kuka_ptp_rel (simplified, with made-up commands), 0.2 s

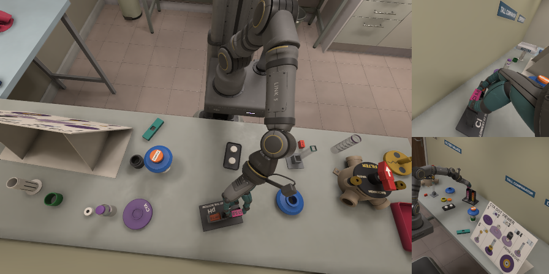R joints -36 23 -30 94 -37 37 122, 613 27 153, 53 19 -82, 29 -96 -3, 14, tips 13 20 105, 13 56 106, 6 38 52. Torso joints 499. Base. Camera 645 -67 680, -42 -2 -91, -10 99 3

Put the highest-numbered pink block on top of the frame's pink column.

PTP_REL {A1 0.01, A2 0.12, A3 0.03, A4 0.28, A5 -0.08, A6 -0.28, A7 -0.07}
GRIP(0.0)
